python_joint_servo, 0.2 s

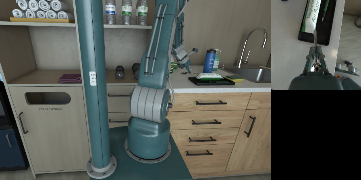R joints 27 22 106 124 -37 91, 476 -343 76, 15 -64 -76, -97 -24 1, 6. Base. Camera -404 93 311, 92 -9 -37, -9 -100 2
arm.servo_j([0.470, 0.390, 1.847, 2.164, -0.647, 1.585])
arm.gripper.move(0.006)
base.move(0.000, 0.000, 0.000)

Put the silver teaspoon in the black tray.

arm.servo_j([0.546, 0.473, 1.711, 2.218, -0.726, 1.571])
arm.gripper.move(0.000)
